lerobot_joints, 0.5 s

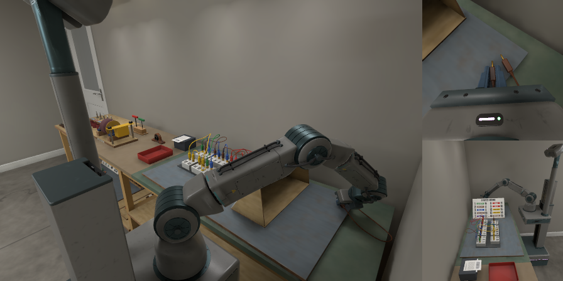R joints 37 61 8 69 45 49 74, 706 -250 28, 48 44 -76, 68 -74 0, 12. Torso joints 489. Base. Camera -219 -409 629, 67 65 -36, 69 -72 -4
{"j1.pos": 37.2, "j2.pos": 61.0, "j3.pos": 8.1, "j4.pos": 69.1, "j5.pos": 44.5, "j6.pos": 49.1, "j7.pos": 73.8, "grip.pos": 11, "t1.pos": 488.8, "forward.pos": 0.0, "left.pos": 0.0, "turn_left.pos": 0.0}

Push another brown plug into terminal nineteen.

{"j1.pos": 34.7, "j2.pos": 54.5, "j3.pos": 5.5, "j4.pos": 71.4, "j5.pos": 41.9, "j6.pos": 51.0, "j7.pos": 78.0, "grip.pos": 0, "t1.pos": 488.7, "forward.pos": 0.0, "left.pos": 0.0, "turn_left.pos": 0.0}
